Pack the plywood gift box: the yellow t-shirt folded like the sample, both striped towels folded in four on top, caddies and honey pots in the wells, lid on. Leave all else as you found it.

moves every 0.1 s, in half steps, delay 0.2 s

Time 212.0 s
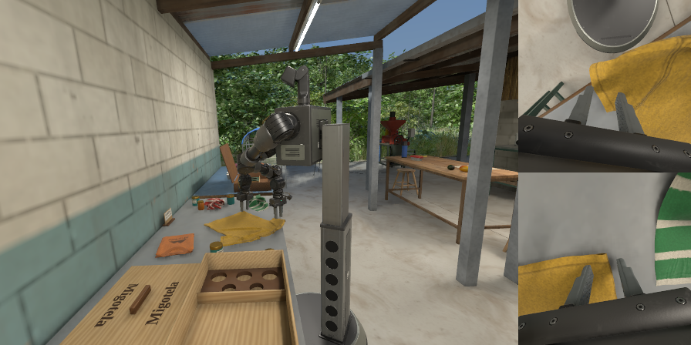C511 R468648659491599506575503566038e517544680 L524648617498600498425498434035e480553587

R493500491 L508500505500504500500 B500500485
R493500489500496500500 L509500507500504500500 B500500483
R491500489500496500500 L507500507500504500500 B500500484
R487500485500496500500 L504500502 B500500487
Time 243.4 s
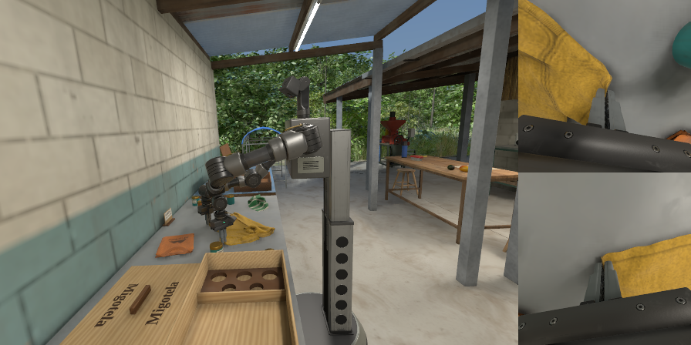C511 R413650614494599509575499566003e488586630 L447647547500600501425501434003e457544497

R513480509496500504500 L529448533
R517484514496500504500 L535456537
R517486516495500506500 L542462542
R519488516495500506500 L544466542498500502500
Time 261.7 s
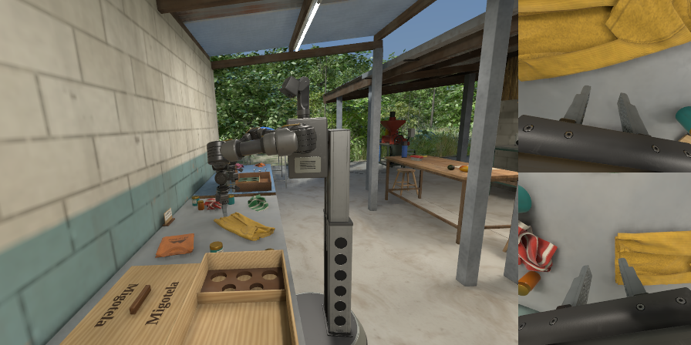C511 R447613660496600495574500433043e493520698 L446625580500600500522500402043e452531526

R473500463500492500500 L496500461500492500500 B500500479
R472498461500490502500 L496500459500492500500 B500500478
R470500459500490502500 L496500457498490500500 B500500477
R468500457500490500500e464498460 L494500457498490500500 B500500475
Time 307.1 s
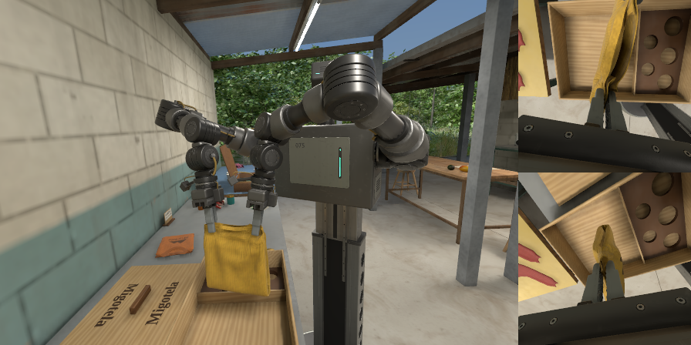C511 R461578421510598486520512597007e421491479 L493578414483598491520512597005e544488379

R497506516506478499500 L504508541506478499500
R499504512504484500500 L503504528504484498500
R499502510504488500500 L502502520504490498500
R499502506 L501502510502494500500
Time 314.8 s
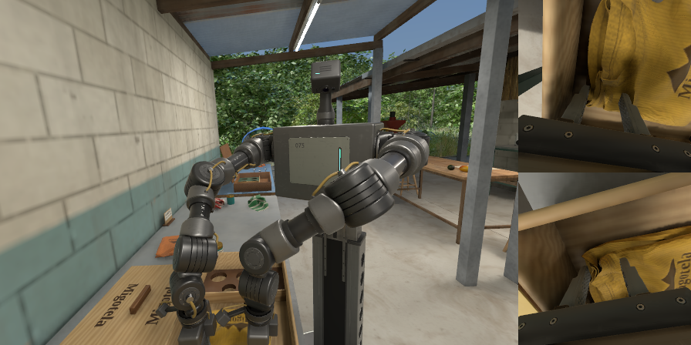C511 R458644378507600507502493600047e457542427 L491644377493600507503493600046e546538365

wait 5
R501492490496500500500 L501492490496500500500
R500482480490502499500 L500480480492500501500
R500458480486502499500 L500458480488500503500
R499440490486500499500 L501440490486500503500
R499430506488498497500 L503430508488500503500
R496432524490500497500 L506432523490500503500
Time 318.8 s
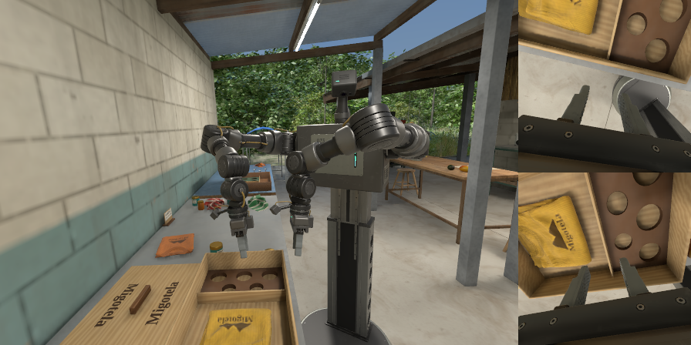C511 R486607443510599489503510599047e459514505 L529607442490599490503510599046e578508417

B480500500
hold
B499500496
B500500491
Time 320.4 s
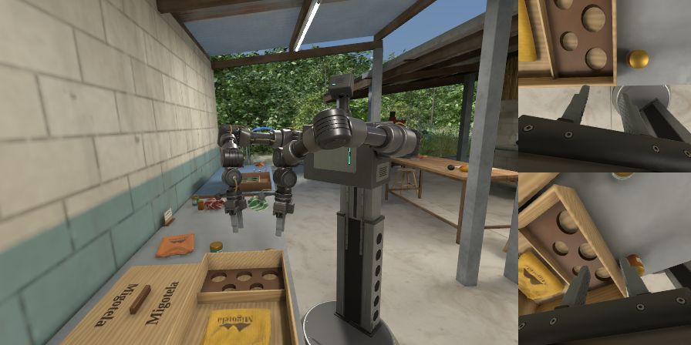C511 R471607493506599487534510594047e463514561 L512607478487599494533510594046e546508439

B500500422
B500500419
B500500417
B500500415
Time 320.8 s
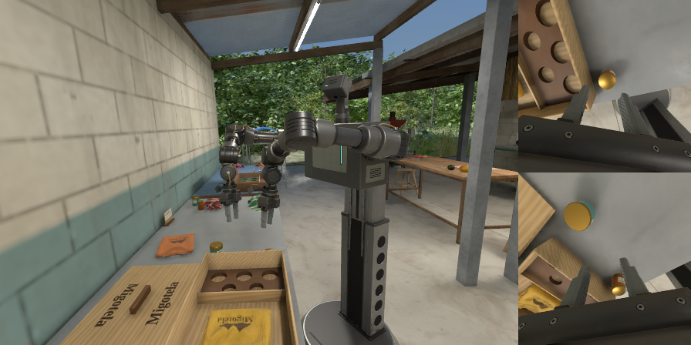C511 R463608524503599486553510584047e471514593 L500607501486599497553510584046e525508456

B500500415
R502498502 B500500413
B500500412
B500500412
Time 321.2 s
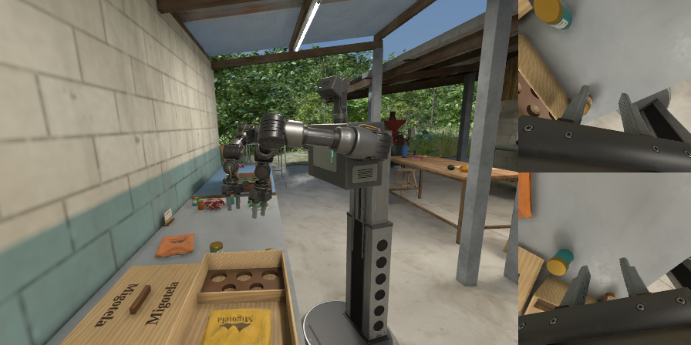C511 R463608560500599485573510568047e489514626 L493608529486599500572510568046e506508479

B500500412
B500500413
R500500498 B500500415
B500500416
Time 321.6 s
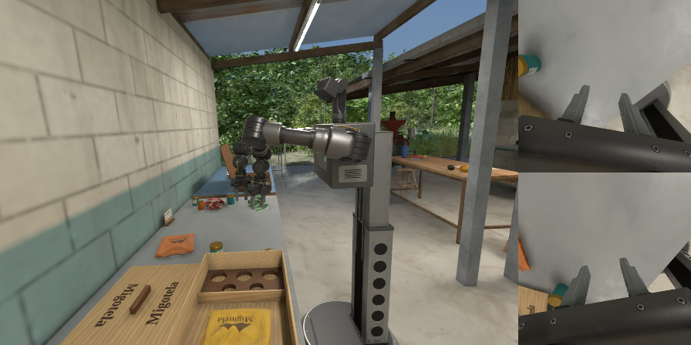C511 R471607593496599486586510550047e508514647 L493608555486599503586510550046e495508500

B500500418
B500500422
B500500424
B500500428
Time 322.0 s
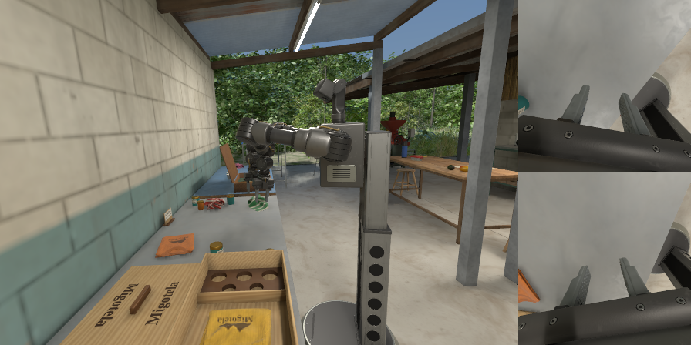C511 R490608627493599487596510525047e543514672 L501607585488599507596510525046e488508535

B500500433
B500500437
B500500442
B500500447
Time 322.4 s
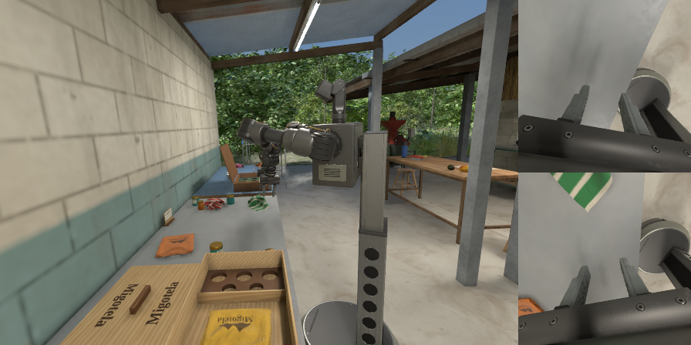C511 R510608649490599489599510504047e571514682 L512607606489599509599510505046e489508559

R498500498 B500500452
B500500458
B500500464
R498498498 L498500498 B500500470
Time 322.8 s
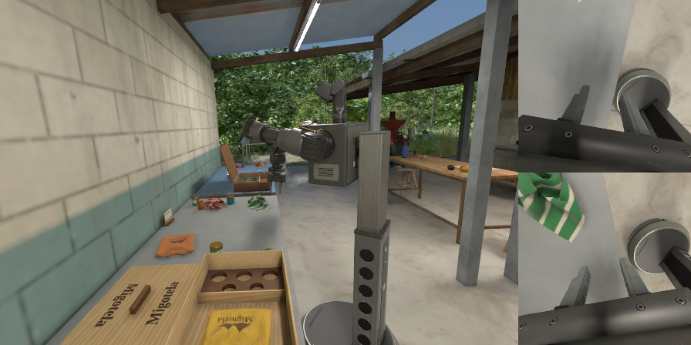C511 R528608663489599491599510489047e591514686 L523607619491599511599510490046e493508576

B500500476
B500500482
R498500498 L498500498 B500500489
hold
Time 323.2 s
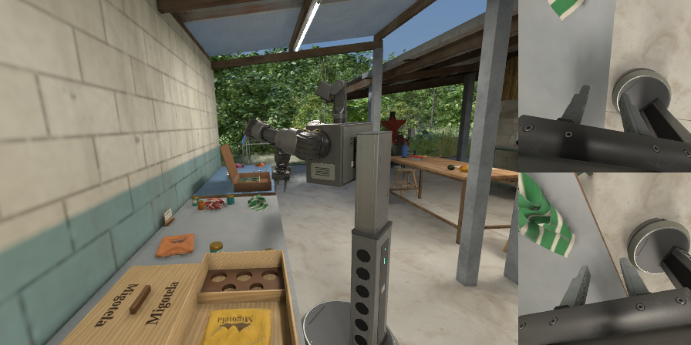C511 R538607669488599492598510481047e602514686 L530607626492599512598510481046e496508584

B508500500
B521500501
B536500501
B546500501
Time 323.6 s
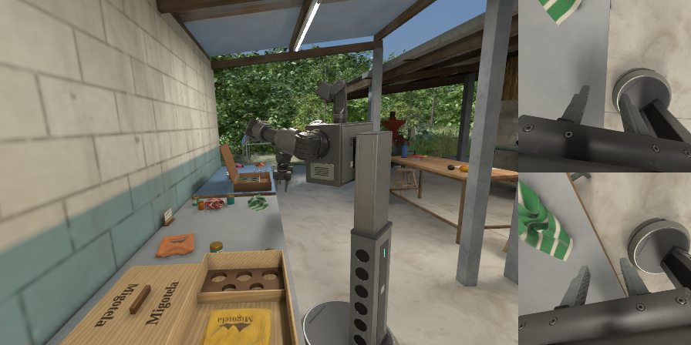C511 R538607670487599492597511480047e600514689 L530607628492599512597511480046e493508587

B555500501
B558500501
B557500501
B552500501
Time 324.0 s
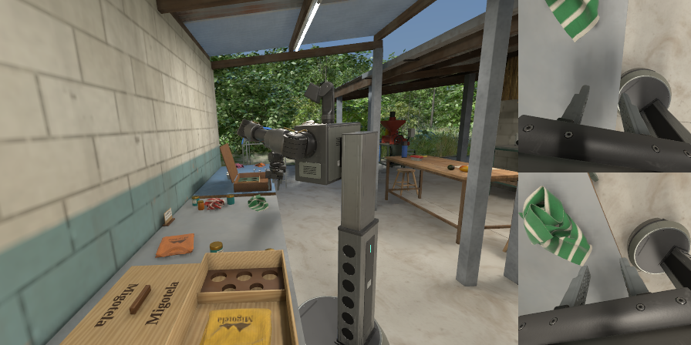C511 R523608685488599492597510480047e584514704 L514608643492599512597510480046e478508602

B542500500
B531500500
B516500500
hold
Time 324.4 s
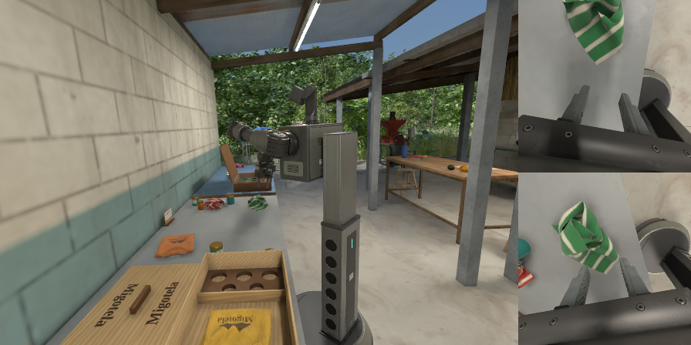C511 R508608700488599492597510480047e571514717 L500608657492599511598510480046e465508615

hold
hold
hold
hold
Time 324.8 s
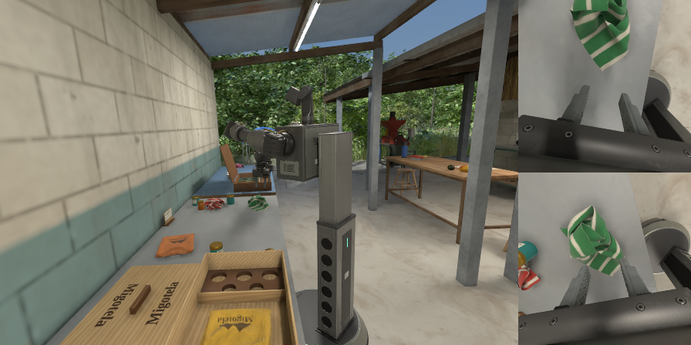C511 R507607700488599492597510480047e570514718 L499607658492599512598510481046e464508616

hold
hold
hold
hold
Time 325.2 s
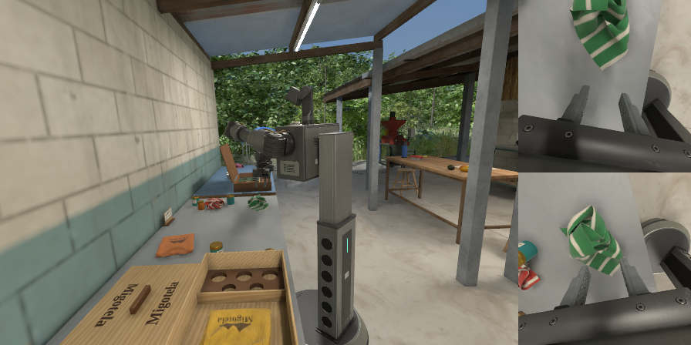C511 R507608701488599492597510480047e570514718 L498608658492599512598510480046e464508616

hold
R496504500502506502500 L495502493500498498500
R494506495504514502497 L489504485500496498497
R491510489506524505500 L483506472498494496500
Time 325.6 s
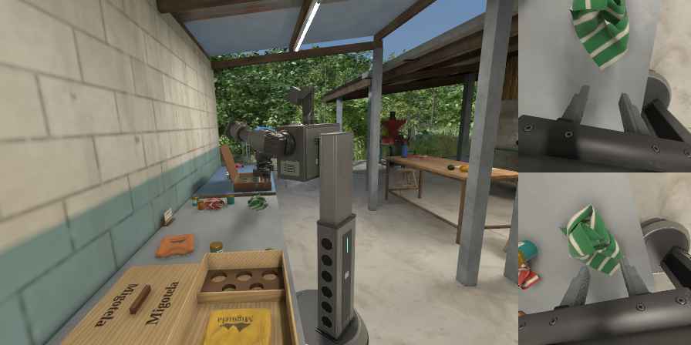C511 R507608701488599492597510480047e570514718 L498607658492599512598510481046e463508615

R487512485505530507500 L479508466498492496500
R485514485507534509500 L476508462498492496500
R485516487507536509500 L474508461498492496500
R487516489509536509500 L474508461499490494500
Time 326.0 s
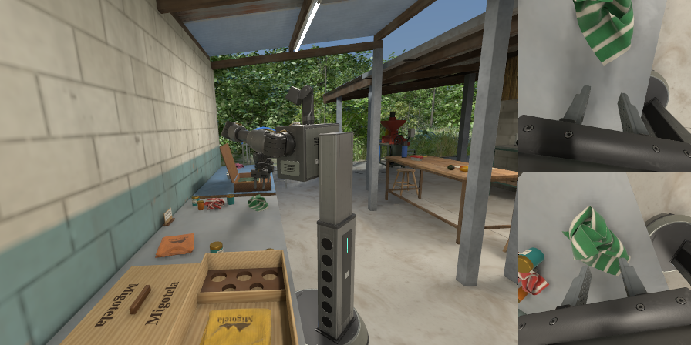C511 R505610699483599498592515464044e569517718 L495609653494599511599508485043e457510611

R487516487507534507500 L474508461499490494500
R487514487507534507497 L476508462498490496497
R487514487507534509500 L476510462498492496500e469502469
R489514487509534509500 L476510462499492494500
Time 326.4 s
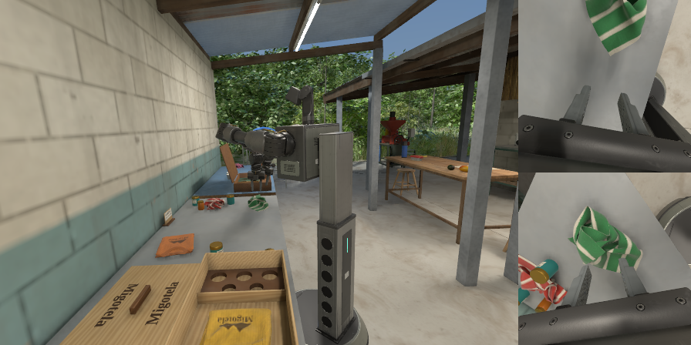C511 R503613696479597507581521445044e566520716 L490610645497599510599504491043e450512605

R489516487509536509500 L475508464499490494500
R487518489509536507500e458510476 L477508466498490496500
R487520493512534505497 L481510470500490498500
R488522497516532505500 L486512477500490498500
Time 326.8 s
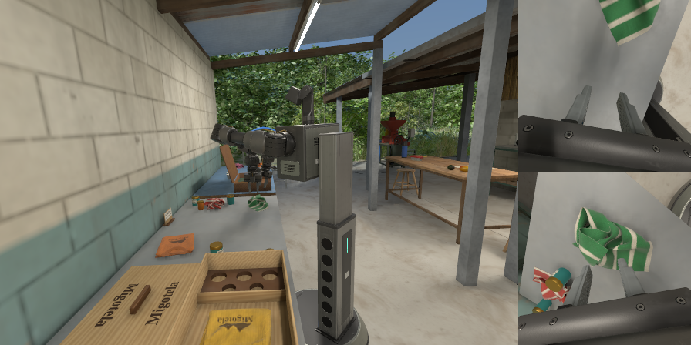C511 R500616694476595518564529429041e559523713 L485612638500600509600501497040e444513598

R490526499518532504500 L492512481500488500497
R490526501518532504500 L493510485500488500500
R488526501518532504497e437514448 L493512485500488500500
R488526501518532504500e431502441 L492512483500488500500
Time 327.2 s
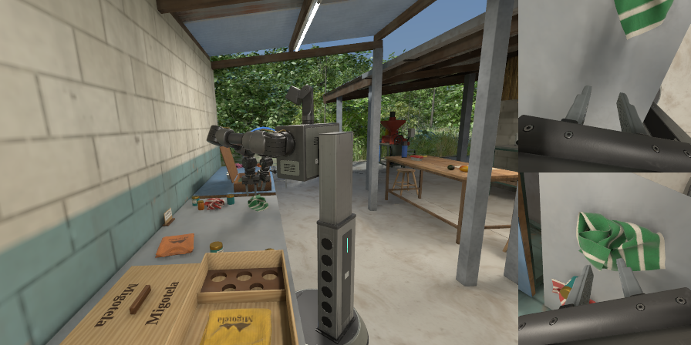C511 R498620693479592532546538420038e549527706 L483614634500600509600500504040e441514595

R488524501520532504500e430500431 L492512483500488500500
R490524501518532504500e435506428 L490510483500488500500
R492526499518532504500e439516426 L492512483500488500500e495510491
R490524501518532504500e446528429 L492512483500488500500e493506491
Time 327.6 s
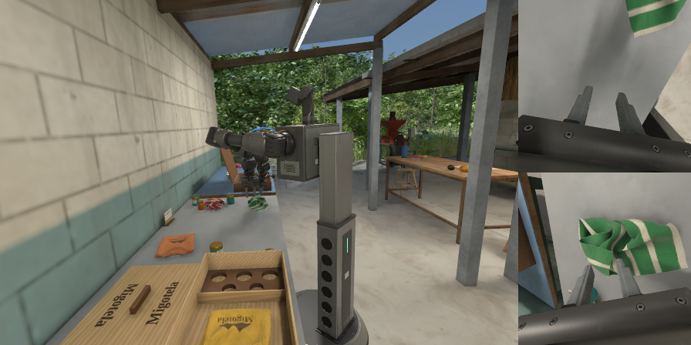C511 R495625694485587547527549417035e536528694 L481617631499600509599500512037e439517593

R488520501518532504497 L493508485500488500500
R492524497516528503500 L495512485500490500500
R494520497514524503500 L495510489500492500497
R496512500510516501500 L495506491500494500500
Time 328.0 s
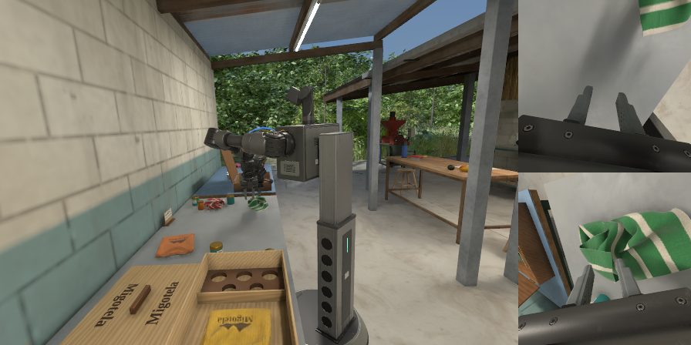C511 R493630694495581559508559420035e528534681 L479619628498600509598500520037e438518592

R498508500506512501500 L497504494500496500500
R500506500504506500500
R500502500 L500500500500498500500
hold
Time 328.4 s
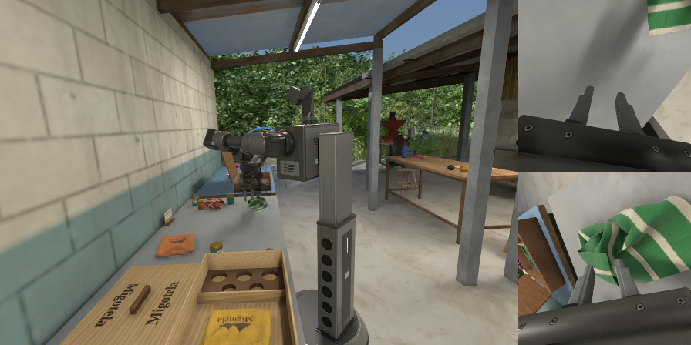C511 R493633694501577564499564423032e525538676 L479620626498600509597500524034e437519590

hold
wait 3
R502504504
R501512510
R502520516
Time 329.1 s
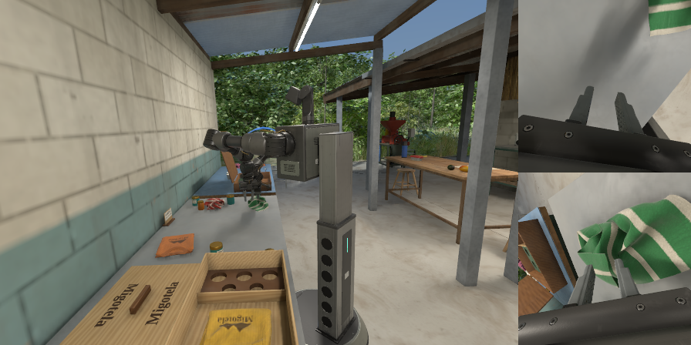C511 R493633694501577564499564423032e525539676 L478620626498600509597500525034e437519590

R502524520
R502524518
R500520516
R501514512
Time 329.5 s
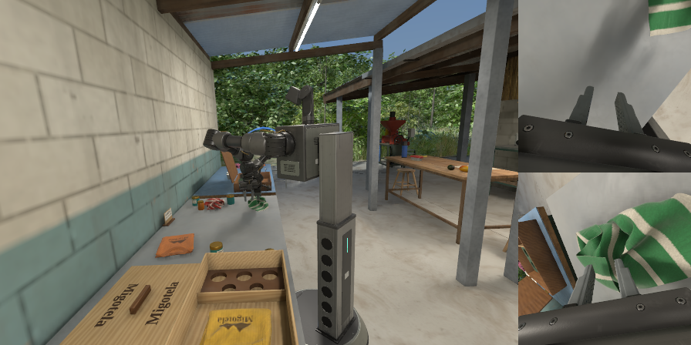C511 R493637697501577564499564423032e526542677 L478620626498600509597500525034e437519590

R501510508
hold
R500502502
hold
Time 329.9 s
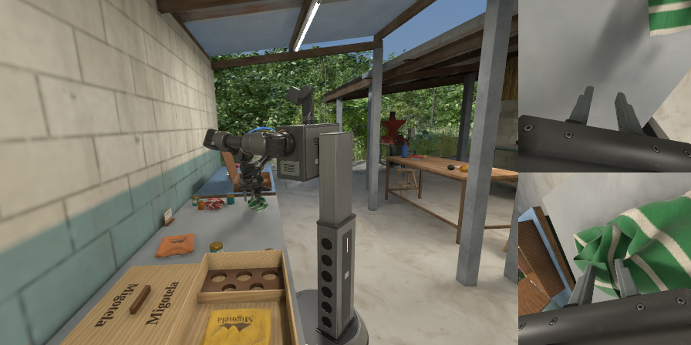C511 R493639699501577564499564423032e527543677 L478620626498600509597500525034e437519590

hold
hold
R500498500500502500490
R500498500500502500490
R500500500500500500490
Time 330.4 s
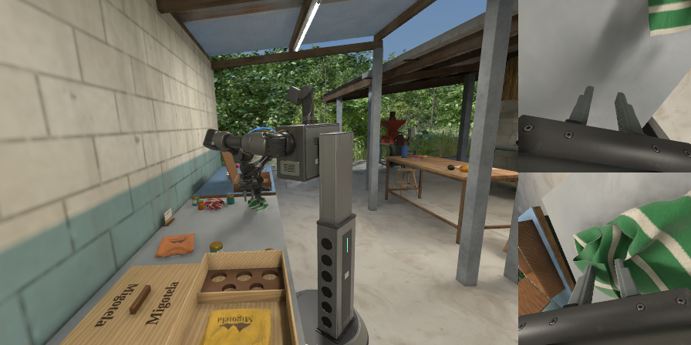C511 R493640699501577564499564423030e527543677 L478620626498600509597500525034e437519590

R502500500500500500493
R502500500
hold
hold
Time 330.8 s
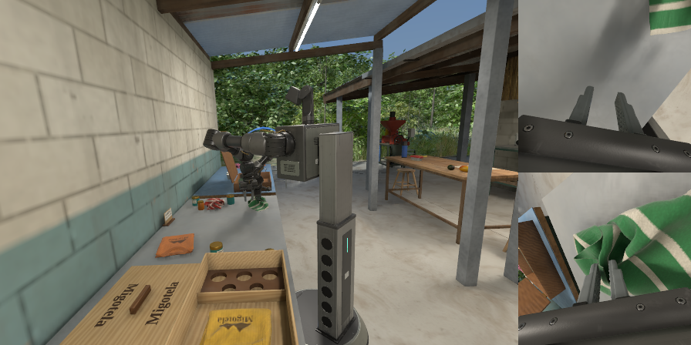C511 R493640699501577564498564423015e527543677 L478620626498600509597500525034e437519590

R500500500500500500493
R500500500500500500493
R500500500500500500495
hold
hold
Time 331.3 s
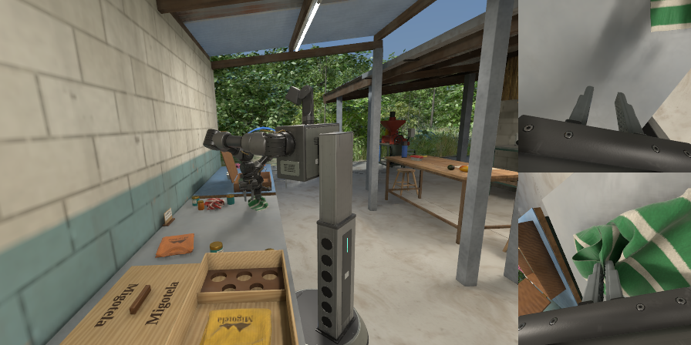C511 R493640699501577564498564423006e527543677 L478620626498600509597500525034e437519590

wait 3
R498492498496500500500
R498482498492498501500
R496472498488498501500
R496466498486500501500
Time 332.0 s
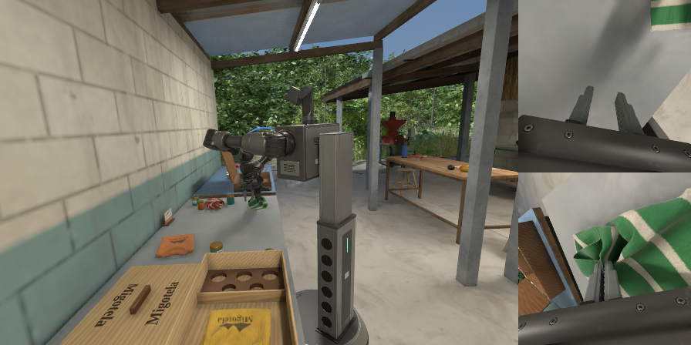C511 R493639699501577563499563423003e527542679 L478620626498600509597500525034e437519590

R494466497486500501500
R496470498488500501500e508466521
R498478498490500499500e507474515
R498484500e507480511
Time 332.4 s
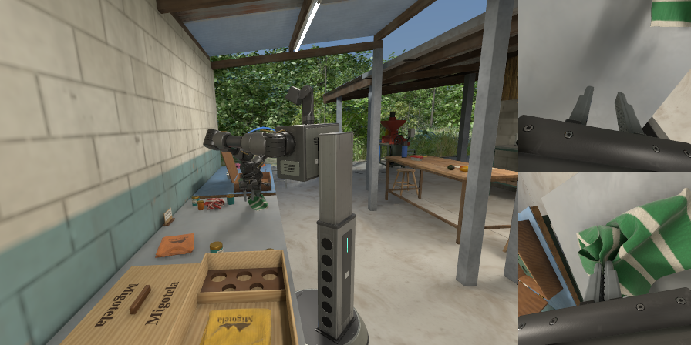C511 R492633699500582557499557418003e529536683 L479620626498600509597500525034e437519590

R498490500496500500500e503490506
Re504496504
hold
L500498500
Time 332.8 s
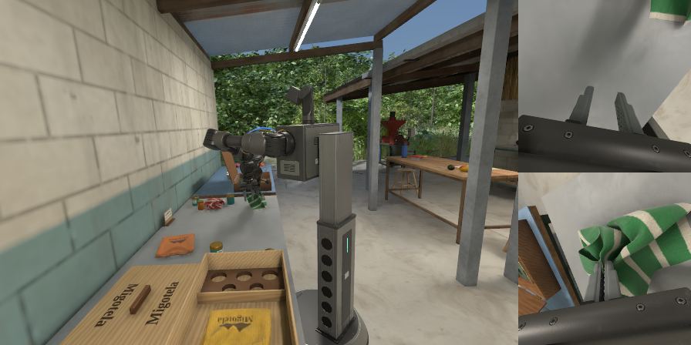C511 R492630699501585553499553415003e530533685 L479620626498600509597500525034e437519590

hold
hold
hold
hold
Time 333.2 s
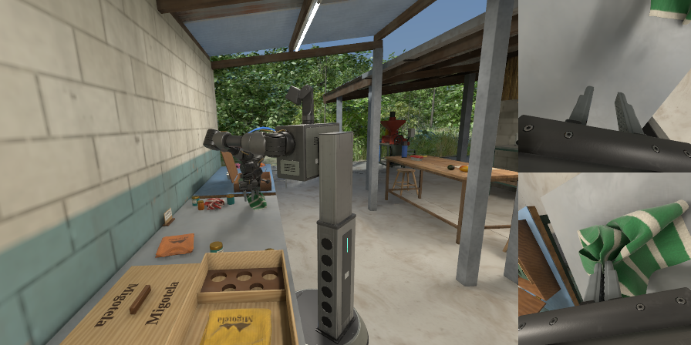C511 R492630699501585553499553415003e530532685 L479620626498600509597500525034e437519591

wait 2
R502506500504498500500
R504514500508494501500
R506524501514488501500
R506530501518486502500
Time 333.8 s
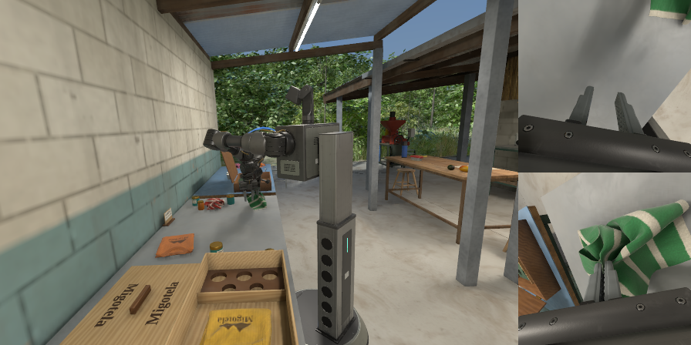C511 R492631699500584554500554416003e530533685 L479620626498600509597500525034e437519591

R506532499518486502500
R504526500516488502500
R504518500512490501500
R502512500508494499500
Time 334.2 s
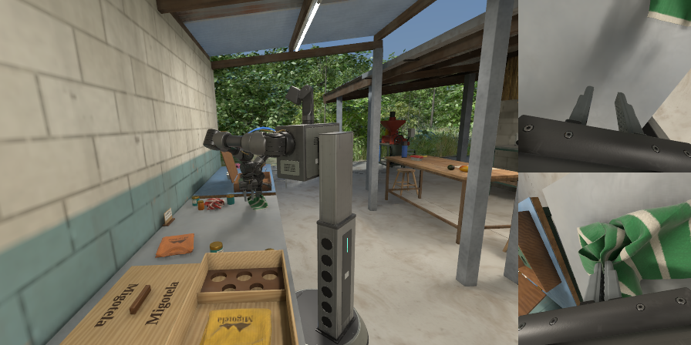C511 R493636699494578563506563423003e528539681 L479620626498600509597500525034e437519591

R502506500504496498500
hold
hold
hold
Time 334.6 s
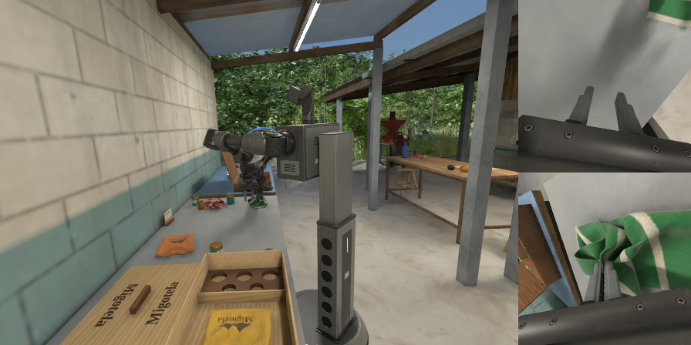C511 R493638699492575566509567426003e528541679 L479620626498600509597500525034e437519591

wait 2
R502496496500500502515
R503492494500500502526
R505488490
R505486488
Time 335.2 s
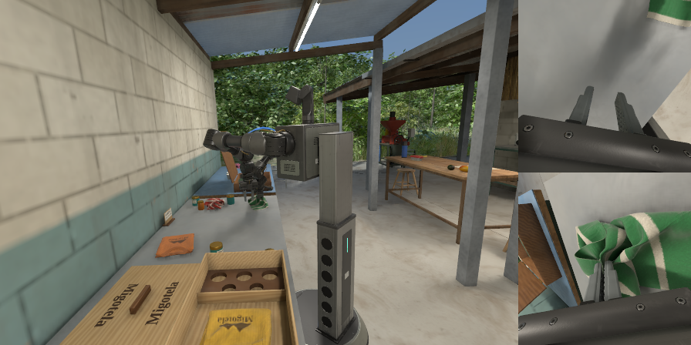C511 R493638698491574566509567426006e528541680 L479620626498600509597500525034e437519591

R503492488
R501496494
hold
hold
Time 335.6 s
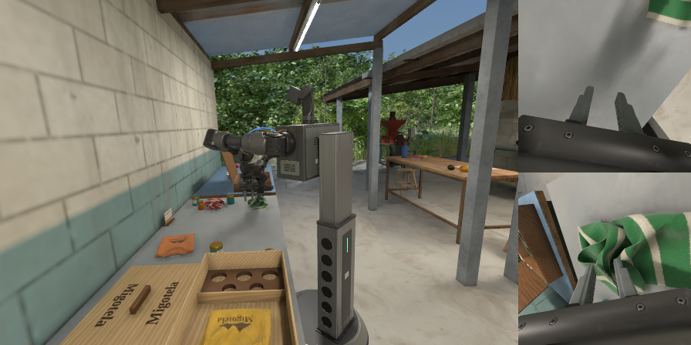C511 R494636697491574566509567426029e527540680 L479620626498600509597500525034e437519591

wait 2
R496498500500500500495
R492496499500500500490
R488496501
R488496501502502498500
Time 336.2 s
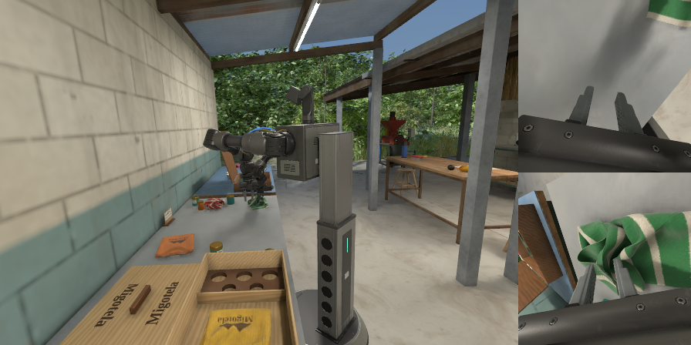C511 R493636697491575566509567426019e527539679 L479620626498600509597500525034e437519591

R492496501
R496498500500500500500
hold
hold
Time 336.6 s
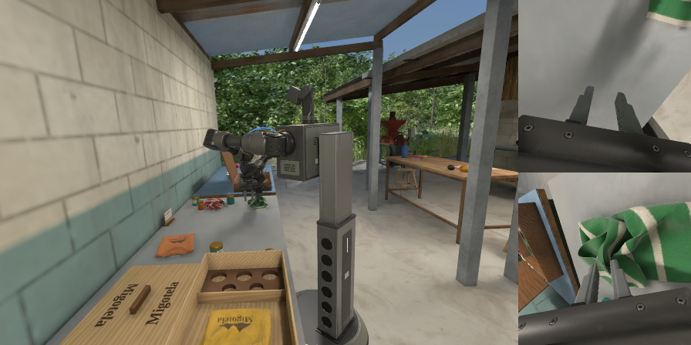C511 R492635697492574567509567426019e526540678 L478620626498600509597500525034e437519591

R502500500500500500491
hold
hold
hold
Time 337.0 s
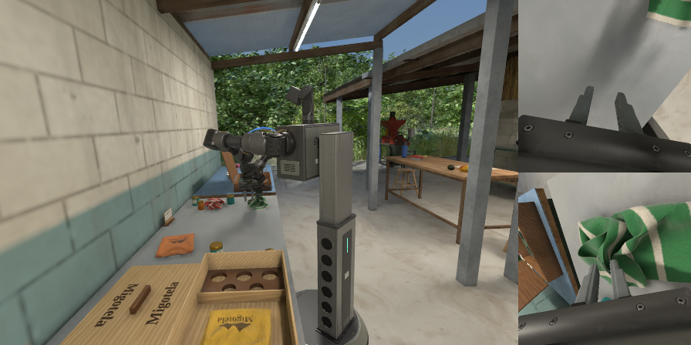C511 R492635697492574566509567426010e527539678 L479620626498600509597500525034e437519591

R500500500500500500490
hold
hold
hold
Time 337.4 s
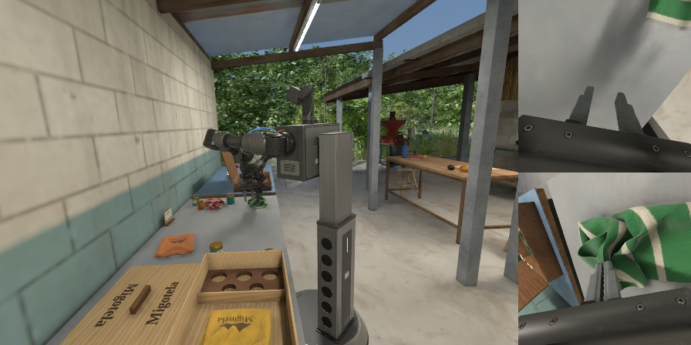C511 R492635697492574566509567426002e527539678 L479620626498600509597500525034e437519591

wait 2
R500496504494498499500 L501500506
R499492506486494499500e513472529 L501502512498500500500
R499488512476490498500 L502504518498498500500
R501486514470486497500 L502506524
R498482516466484497500 L503506528498498500500
